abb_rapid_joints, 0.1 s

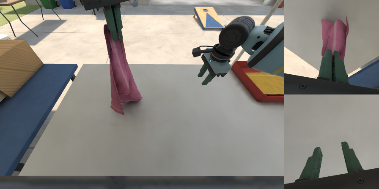R joints 116 47 -84 94 85 -89 -50, 572 -274 186, 14 1 -99, 98 10 14, 38. L joints 153 19 -97 85 117 -94 95, 500 67 404, 14 -1 -99, -48 87 -8, 3. Torso joints 409. Base. Head 0 50. Camera 189 0 531, 64 0 -77, 0 -100 0
T_ROB_R: MoveAbsJ [116.0,47.4,-84.2,93.7,84.7,-89.4,-50.0], vmax, fine, tool0;
T_ROB_R: g_MoveTo 38.4;
T_ROB_L: MoveAbsJ [153.0,19.4,-97.5,85.2,116.8,-94.1,94.5], vmax, fine, tool0;
T_ROB_L: g_MoveTo 2.7;
Set_torso [409.3];
Set_base [0.0,0.0,0.0];
Set_head [0.0,50.0];

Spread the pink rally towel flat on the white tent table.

T_ROB_L: MoveAbsJ [153.2,19.2,-97.5,85.0,116.9,-94.3,95.1], vmax, fine, tool0;
T_ROB_L: g_MoveTo 2.3;
